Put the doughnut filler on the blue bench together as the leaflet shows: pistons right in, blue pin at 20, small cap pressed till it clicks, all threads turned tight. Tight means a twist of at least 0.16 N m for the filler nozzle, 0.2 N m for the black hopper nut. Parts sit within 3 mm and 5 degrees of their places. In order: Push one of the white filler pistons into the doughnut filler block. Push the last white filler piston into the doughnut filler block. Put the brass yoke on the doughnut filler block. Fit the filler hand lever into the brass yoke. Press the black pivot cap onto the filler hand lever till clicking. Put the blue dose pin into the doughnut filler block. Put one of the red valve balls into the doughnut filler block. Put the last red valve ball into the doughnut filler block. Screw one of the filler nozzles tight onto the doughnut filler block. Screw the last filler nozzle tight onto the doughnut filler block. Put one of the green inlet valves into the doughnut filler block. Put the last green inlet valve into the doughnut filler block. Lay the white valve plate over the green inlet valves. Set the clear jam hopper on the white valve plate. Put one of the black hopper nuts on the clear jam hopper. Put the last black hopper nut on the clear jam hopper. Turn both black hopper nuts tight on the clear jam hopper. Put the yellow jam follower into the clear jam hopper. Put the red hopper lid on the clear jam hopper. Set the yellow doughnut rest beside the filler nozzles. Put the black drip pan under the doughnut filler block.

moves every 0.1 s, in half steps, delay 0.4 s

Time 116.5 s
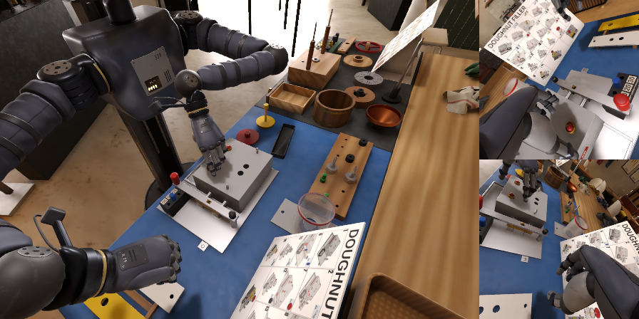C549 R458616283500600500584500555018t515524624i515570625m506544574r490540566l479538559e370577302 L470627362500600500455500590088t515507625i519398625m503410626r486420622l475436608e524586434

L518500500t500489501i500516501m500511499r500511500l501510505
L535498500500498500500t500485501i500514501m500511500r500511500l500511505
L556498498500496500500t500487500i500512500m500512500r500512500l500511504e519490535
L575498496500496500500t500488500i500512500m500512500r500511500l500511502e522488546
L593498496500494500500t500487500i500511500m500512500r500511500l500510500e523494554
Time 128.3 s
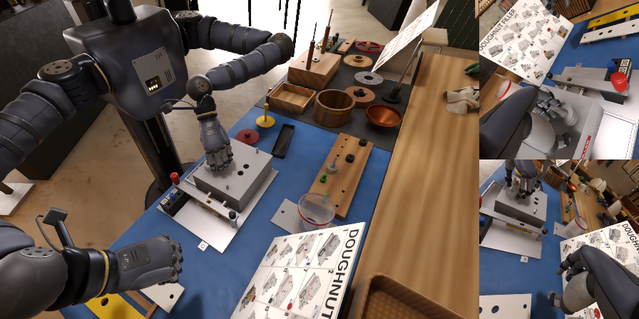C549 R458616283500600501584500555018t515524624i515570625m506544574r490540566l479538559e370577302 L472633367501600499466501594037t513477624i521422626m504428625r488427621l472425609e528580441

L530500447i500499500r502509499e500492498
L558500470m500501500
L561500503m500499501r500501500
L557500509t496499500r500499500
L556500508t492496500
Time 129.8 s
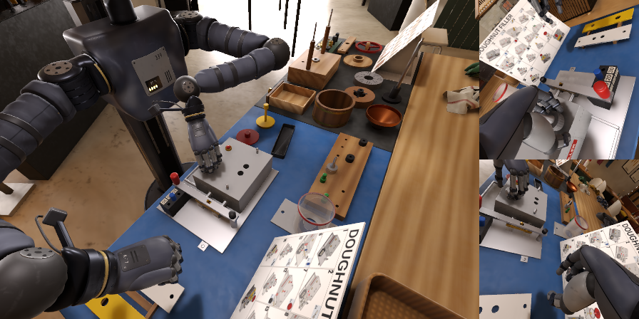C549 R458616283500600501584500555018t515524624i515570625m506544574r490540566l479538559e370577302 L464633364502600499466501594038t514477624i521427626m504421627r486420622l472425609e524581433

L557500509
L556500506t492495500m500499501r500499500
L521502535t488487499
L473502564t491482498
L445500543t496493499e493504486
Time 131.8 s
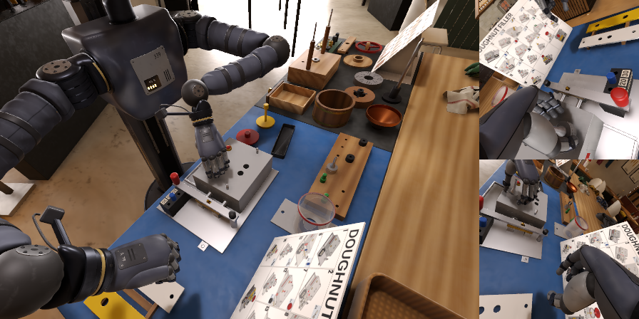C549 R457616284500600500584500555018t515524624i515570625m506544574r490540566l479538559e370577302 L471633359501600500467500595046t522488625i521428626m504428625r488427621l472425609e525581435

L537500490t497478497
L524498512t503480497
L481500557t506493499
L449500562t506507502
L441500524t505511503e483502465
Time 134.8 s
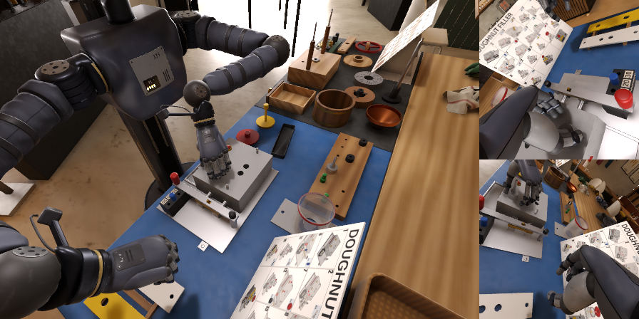C549 R456616283501600500584499554018t515524624i515570625m506544574r490540566l479538559e369577302 L473632358500600500468500595044t536487624i521428626m504428625r488427622l472425609e525581436

L482498471502450500500i501507499
L493498478502462500500t502493500i501502499m500508500r500508500l501509500
L500500490500482500500t501489500m500512500r500512500l501512500
L504500499t501489500m500511500r500511500l500511500
Lt502491497i500507499m500500498r500501500l500499500
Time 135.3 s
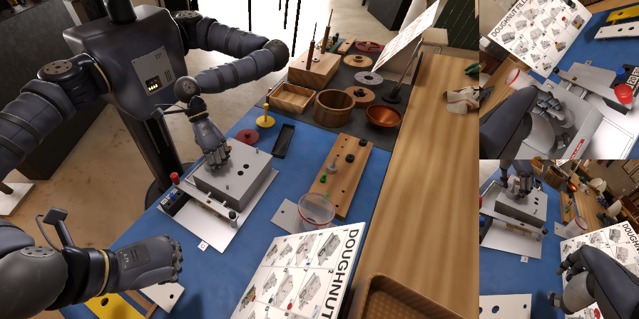C549 R458616283500600500584500555018t515524624i515570625m506544574r490540566l479538559e370577302 L470633365501600499444501583037t513478624i521424626m504428625r487427622l472425609e524583433

R500500500 L500502500t502480493i499514498m500502497r500496500l500496500
Lt502472489i499517497m500506496r500496500
L502500498500508500500t502474490i500512497
L502500498500522500500t502473490i500514497m501510497r500502500l500502500
L502498498498530500500i500514496
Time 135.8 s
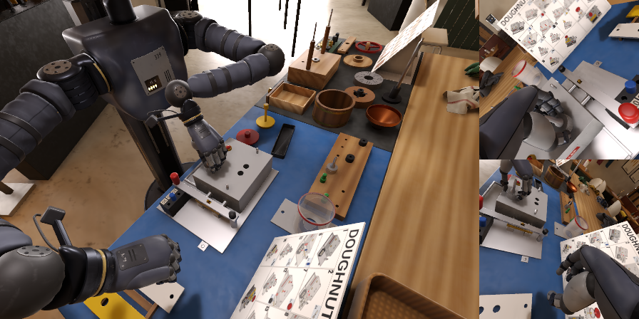C549 R457616283500600500584500555018t515524624i515570625m506544574r490540566l479538559e370577302 L469632363501600500434500575028t515473625i521429625m504432626r487437622l472435609e520584427

L503498497498534500500t500474490
L503500497500536500500t498473490
L500500498500536500500
L501498496500536500500t494473490e516490528
L499498496498536500500
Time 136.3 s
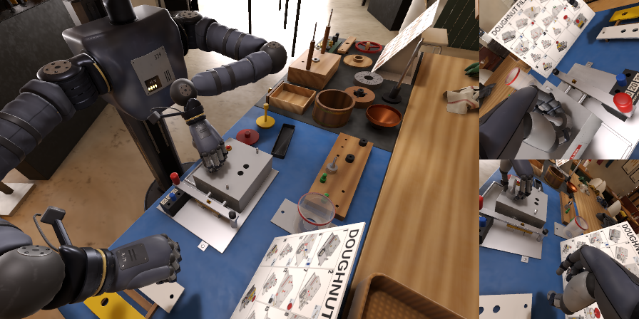C549 R458616284500600500584500555018t515524624i515570625m506544574r490540566l479538559e370577302 L469633363501600500447501585024t519471624i521432625m504433625r487436622l472434609e522583430

L499500496498536500500
L501500496500536502500t492473489
L501498496500538502500e511490525
L498498498498538500500t489473489
L498498498498530500500t487473489
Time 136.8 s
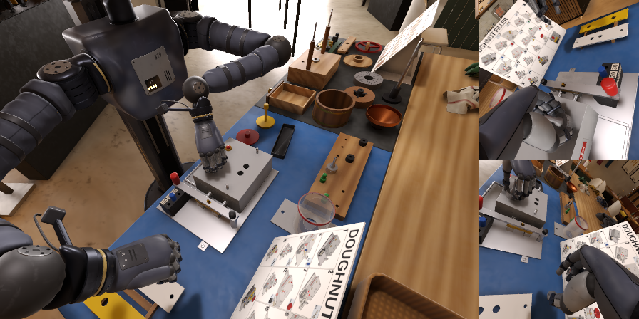C549 R458616284500600500584500555018t515524624i515570625m506544574r490540566l479538559e370577302 L470633363502600500477501597024t521472624i521432625m504434625r487437622l472434609e526582438

Lt485473489i500515496m501506498
hold
hold
Lt495487496i500508498m501503499
Lt501500500i500501500m501500500
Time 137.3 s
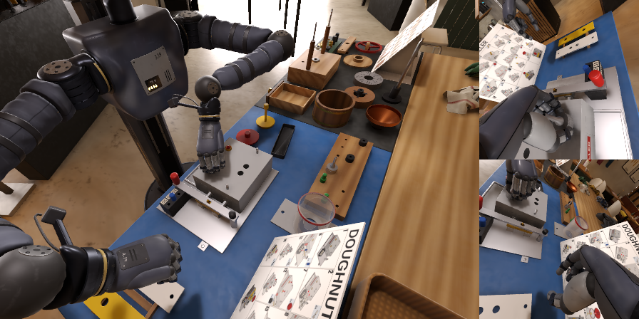C549 R458616284500600500584500555018t515524624i515570625m506544574r490540566l479538559e370577302 L470633363501600500504500600023t522471624i521431625m503435625r487437622l472434609e529580444

Lt501501500i500499500m500498500r500498500l500498500
Lt500502500i500497500m500497500r500497500l500497500
L496498499t499502500i500496500m500496500r500495500l500495500
L498496500500502500500t498508500i500492500m500491500r500490500l500489500
L500490500t495508500i500495500m501492500r500490500
L502484500t494505500i500499500
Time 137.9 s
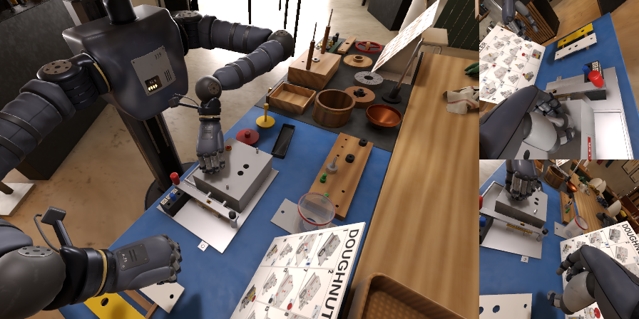C549 R458616283500600500584500555018t515524624i515570625m506544574r490540566l479538559e370577302 L470633363501600499505501600028t523475624i521430625m503433625r487435622l472433609e529580444

L500476500
L500466500t498501500i500499500m500498500r500498500l500498500
L500456500t499501500i500499500e502468500
L502450502t499501500m500499500e500460502
L506452501
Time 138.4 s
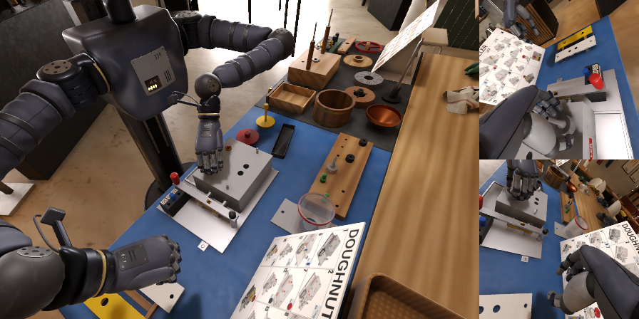C549 R457616283500600500584500555018t515524624i515570625m506544574r490540566l479538559e370577302 L470630362501600499506501600044t517483624i521424625m504424625r487424622l472422609e529579444

L516460502
L536476502
L557492503
L577502505
L593506507
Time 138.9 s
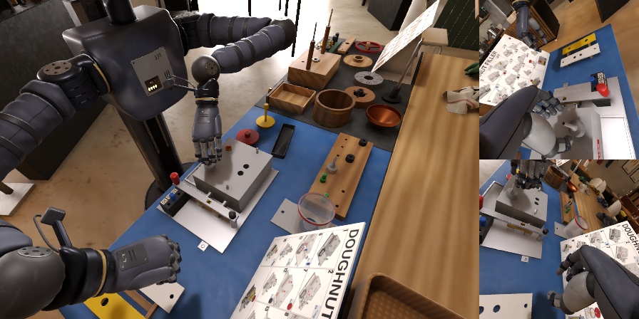C549 R457616283500600500584500555018t515524624i515570625m506544574r490540566l479538559e370577302 L471618363501600499506501600046t515484624i521423625m504423625r487422622l472420609e529571444

L607508506
L618512506500500502500e510512558
Re500500500 L623512507e507510551
L623512507e505512540
L621514507e503514531
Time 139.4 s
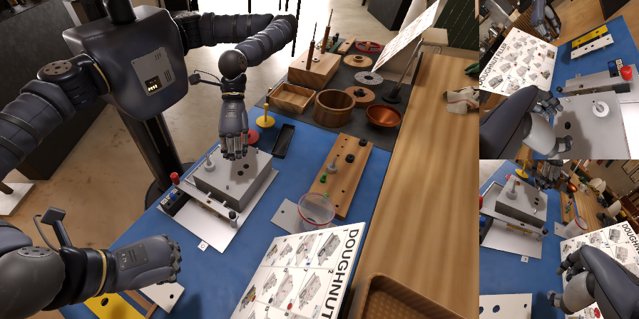C549 R458616283500600500584500555018t515524624i515570625m506544574r490540566l479538559e370577302 L491616364501600499506501600046t515484624i521423625m504423625r487422622l472420609e533571456

Re498492500 L623514507
L623514507
L621514507
L618518506
L611516507
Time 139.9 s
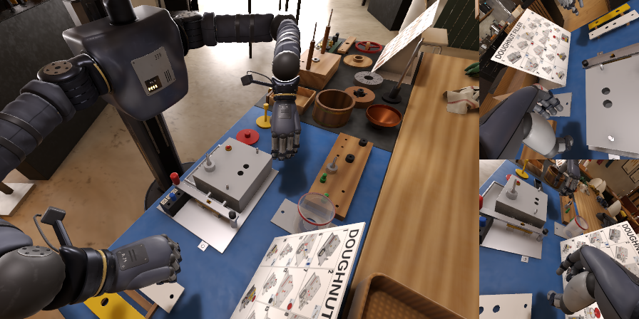C549 R458616283500600500584500555018t515524624i515570625m506544574r490540566l479538559e370577302 L525620366500600499506501600046t515484624i521423625m504423625r487422622l472420609e535574469

L595516505
L579516503
L556524505
L534530504
L516534502
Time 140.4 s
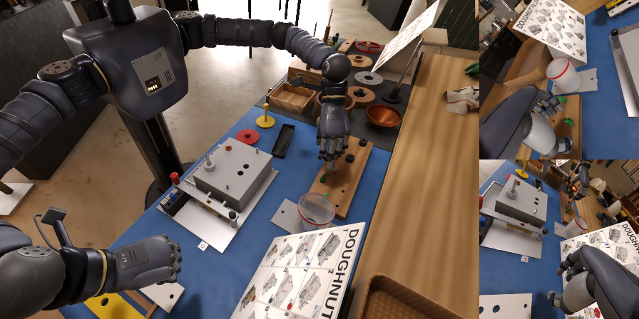C549 R458616283500600500584500555018t515524624i515570625m506544574r490540566l479538559e370576302 L557625368500600499506501600046t515484624i521423625m504423625r487422622l472420609e534579467

L504532499e499508494
L500520500
L500504500500500500500
hold
hold
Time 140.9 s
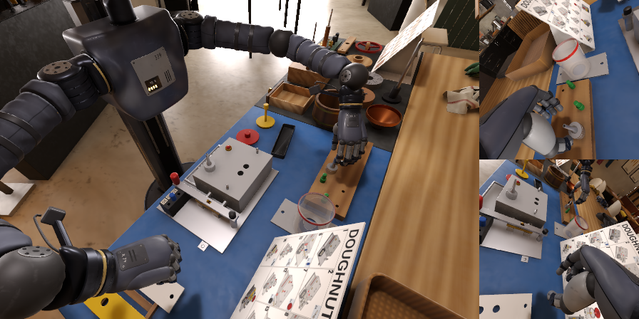C549 R458616283500600500584500555018t515524624i515570625m506544574r490540566l479538559e370576302 L568632368500600499506501600046t515484624i521423625m504423625r487422622l472420609e533584461

L500514502
L500528502
L500536502502500500500
L500536500
R500500500 L500534502
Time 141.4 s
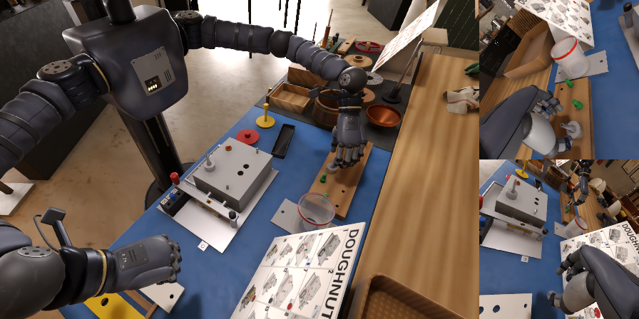C549 R458616283500600500584500555018t515524624i515570625m506544574r490540566l479538559e370576302 L568634368500600500506500600046t515484624i521423625m504423625r487422622l472420609e533584460

L502530502
L502526500
L500520500
L500510500
Lt500496500i500504500m500504500r500504500l500504500
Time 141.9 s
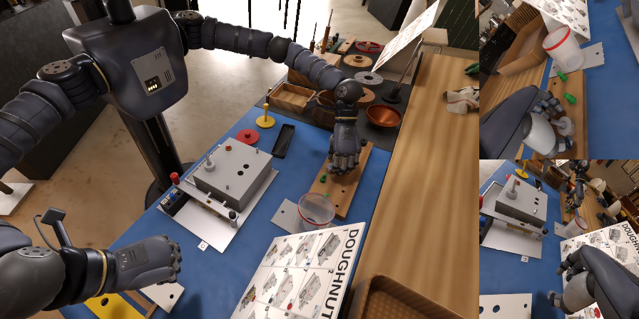C549 R458616283500600500584500555018t515524624i515570625m506544574r490540566l479538559e370576302 L568644369500600500506500600046t515484624i521423625m504423625r487422622l472420609e532588460

Lt500488500i500512500m500512500r500512500l500511500
L500502500t500488500i500512500m500512500r500512500l500511500
Lt500490500i500507500m500510500r500506500l500510500
Lt500497499i500501499m500499499r500503500l500503500
Lt501490497i500503499m500500499
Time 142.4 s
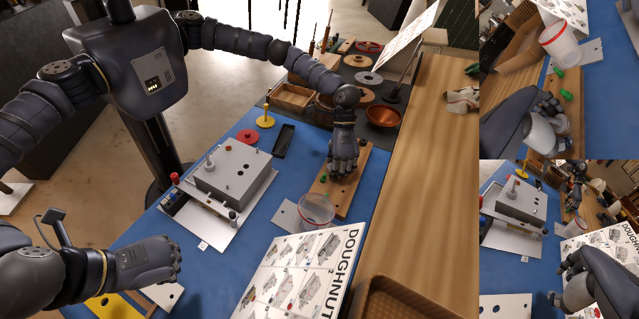C549 R458616283500600500584500555018t515524624i515570625m506544574r490540566l479538559e370576302 L568647369500600500506500600041t515481624i521426625m504425625r487425622l472423609e532591459

Lt501484495i500507498m500502498
L500498500
L498494500t501485496i499511497m501506498r500503500l500503500
L498484500
L500474502
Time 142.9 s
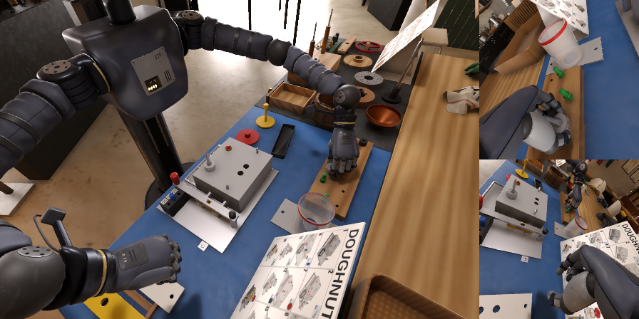C549 R458616283500600500584500555018t515524624i515570625m506544574r490540566l479538559e370576302 L568648369500600500506500600028t515474624i521432625m504431625r487435622l472433609e532591459

L494468509
L484466517e509476531
L470474534
L453484553
L438492568500500500500
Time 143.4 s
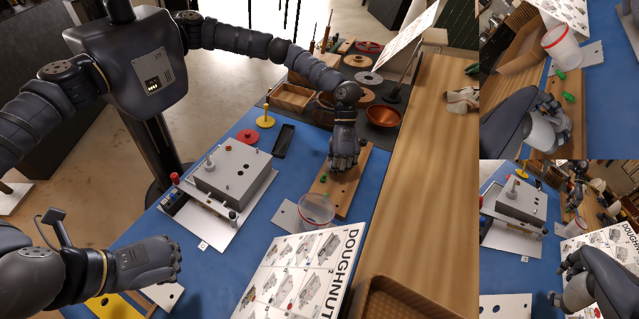C549 R458616283500600500584500555018t515524624i515570625m506544574r490540566l479538559e370576302 L568644369500600500506500600026t515473624i521432625m504431625r487438622l472436609e532590460

L424492575
L410488572e491484596
L398484563e487480585
L389480549e487480569
L383476535
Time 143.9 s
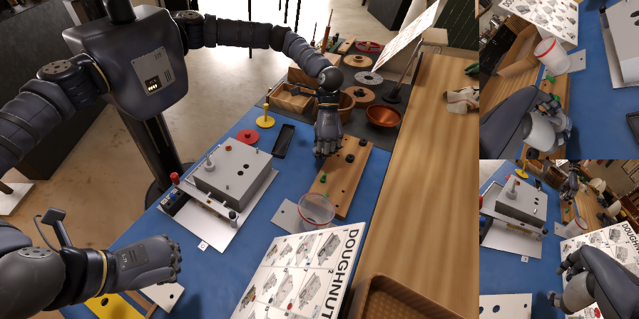C549 R458616283500600500584500555018t515524624i515570625m506544574r490540566l479538559e370576302 L556639382501600500506500600026t515473624i521432625m504431625r487438622l472436609e534586478

L383470519
L382468504
L384466488
L389464475
L399464465
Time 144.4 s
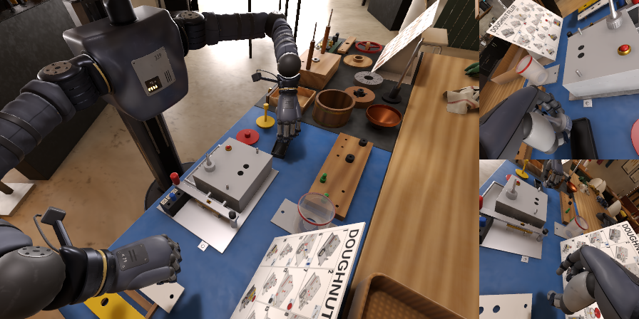C549 R458616283500600500584500555018t515524624i515570625m506544574r490540566l479538559e370576302 L526633396501600500506500600026t515473624i521432625m504431625r487438622l472436609e530581499

L411468459
L423474460
L436484467500500502500e505488425
L458502478
L476518488
